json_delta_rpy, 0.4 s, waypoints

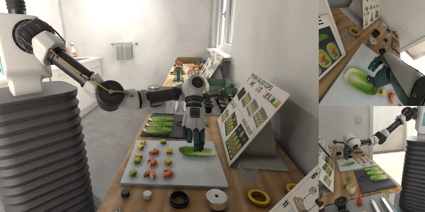R 374 -639 62, 0 0 -100, -73 -68 0, 18, tips 15 31 124, 23 63 125, 6 63 125, -10 41 66, -21 39 60. Base. Camera -145 -1049 434, 61 73 -32, 76 -65 -2

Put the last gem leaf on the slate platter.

{"arm": {"position": {"x": 1.8, "y": 0.0, "z": -36.3}, "rotation": {"roll": -0.2, "pitch": 0.0, "yaw": -0.1}, "grip": 0.19, "thumb": {"thumb_x": -0.1, "thumb_y": 0.2, "thumb_z": 0.1}, "index": {"index_x": 0.0, "index_y": 0.2, "index_z": 0.1}, "middle": {"middle_x": 0.0, "middle_y": 0.3, "middle_z": 0.2}, "ring": {"ring_x": 0.0, "ring_y": -0.1, "ring_z": -0.8}, "little": {"little_x": 0.2, "little_y": 0.0, "little_z": 0.1}}, "base": {"forward": 0.0, "left": 0.1, "turn_left": 0.0}}
